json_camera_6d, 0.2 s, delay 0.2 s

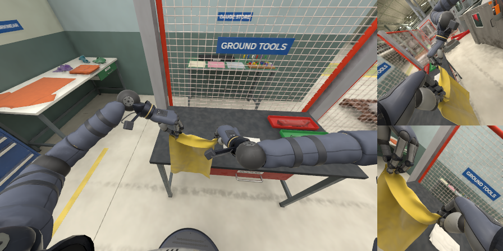R 130 68 551, -4 42 91, -10 -90 42, 0, tips 14 50 123, 23 54 127, 3 45 124, -12 47 122, -28 49 109. L -57 41 538, 24 69 69, -97 17 17, 0, tips 12 -47 121, 20 -52 126, 3 -56 126, -13 -47 122, -28 -49 109. Base. Head 5 45. Camera 1577, 0 -71 -71
{"right": {"position": [0.130, 0.068, 0.551], "rotation": [-0.994, 0.077, -0.078, -0.103, -0.904, 0.416], "gripper": 0.000, "thumb": [0.014, 0.050, 0.123], "index": [0.023, 0.054, 0.127], "middle": [0.003, 0.045, 0.124], "ring": [-0.012, 0.047, 0.122], "little": [-0.028, 0.049, 0.109]}, "left": {"position": [-0.057, 0.041, 0.538], "rotation": [0.002, 0.707, -0.707, -0.971, 0.169, 0.167], "gripper": 0.000, "thumb": [0.012, -0.047, 0.121], "index": [0.020, -0.052, 0.126], "middle": [0.003, -0.056, 0.126], "ring": [-0.013, -0.047, 0.122], "little": [-0.028, -0.049, 0.109]}, "base": [0.000, 0.000, 0.000], "head": [0.086, 0.786]}

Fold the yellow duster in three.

{"right": {"position": [0.130, 0.084, 0.581], "rotation": [-0.994, 0.077, -0.077, -0.102, -0.908, 0.407], "gripper": 0.000, "thumb": [0.019, 0.078, 0.106], "index": [0.019, 0.032, 0.116], "middle": [0.005, 0.038, 0.120], "ring": [-0.012, 0.048, 0.122], "little": [-0.028, 0.050, 0.109]}, "left": {"position": [-0.057, 0.057, 0.568], "rotation": [0.020, 0.732, -0.681, -0.973, 0.171, 0.155], "gripper": 0.000, "thumb": [0.020, -0.071, 0.107], "index": [0.019, -0.032, 0.116], "middle": [0.005, -0.044, 0.121], "ring": [-0.013, -0.047, 0.122], "little": [-0.028, -0.049, 0.109]}, "base": [0.000, 0.000, 0.000], "head": [0.086, 0.786]}
